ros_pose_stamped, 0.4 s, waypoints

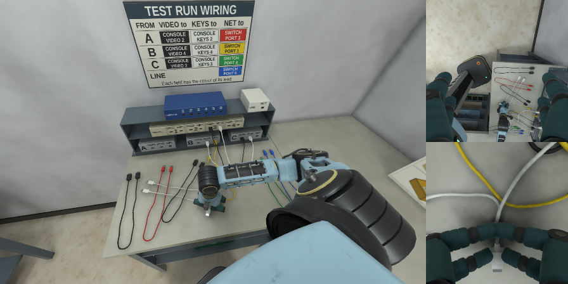R 337 -211 6, 4 -6 -100, -81 -59 0, 0, tips 19 -5 108, 19 5 108, -19 13 110, -19 -13 110. L 500 277 574, 0 0 -100, 91 -43 0, 112, tips 19 66 131, 19 -66 131, -19 -66 131, -19 66 131. Base. Head -38 45. Camera 117 -51 647, 56 -44 -71, -62 -79 0
right_pose: {position: {x: 0.3369, y: -0.2113, z: 0.0061}, orientation: {x: 0.891, y: -0.452, z: 0.033, w: 0.017}}
right_gripper: {position: 0.0000}
right_thumb: {thumb_x: 0.0186, thumb_y: -0.0054, thumb_z: 0.1075}
right_index: {index_x: 0.0186, index_y: 0.0048, index_z: 0.1076}
right_middle: {middle_x: -0.0186, middle_y: 0.0128, middle_z: 0.1097}
right_ring: {ring_x: -0.0186, ring_y: -0.0126, ring_z: 0.1099}
left_pose: {position: {x: 0.5002, y: 0.2773, z: 0.5739}, orientation: {x: 0.844, y: 0.536, z: -0.001, w: 0.001}}
left_gripper: {position: 0.1117}
left_thumb: {thumb_x: 0.0186, thumb_y: 0.0661, thumb_z: 0.1311}
left_index: {index_x: 0.0186, index_y: -0.0661, index_z: 0.1310}
left_middle: {middle_x: -0.0186, middle_y: -0.0661, middle_z: 0.1310}
left_ring: {ring_x: -0.0186, ring_y: 0.0661, ring_z: 0.1310}
base: {forward: 0.0000, left: 0.0000, turn_left: 0.000}
head: {pan: -0.664, tilt: 0.785}

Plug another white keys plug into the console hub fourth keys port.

right_pose: {position: {x: 0.3382, y: -0.2282, z: 0.0411}, orientation: {x: 0.864, y: -0.503, z: 0.031, w: 0.018}}
right_thumb: {thumb_x: 0.0186, thumb_y: 0.0046, thumb_z: 0.0985}
right_index: {index_x: 0.0186, index_y: -0.0110, index_z: 0.0926}
right_middle: {middle_x: -0.0186, middle_y: -0.0073, middle_z: 0.0920}
right_ring: {ring_x: -0.0186, ring_y: 0.0076, ring_z: 0.0922}
